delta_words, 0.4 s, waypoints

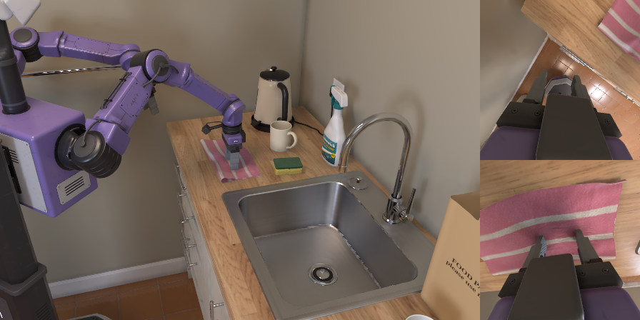R -25 827 1359, 0 100 0, 27 0 -96, 60. L -325 686 1498, 19 97 17, 66 0 -76, 50. Camera 1751, 0 52 86, 100 0 0

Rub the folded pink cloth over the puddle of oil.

R left 78 down 4 near 20 tipaway 0 L right 0 tipaway 0
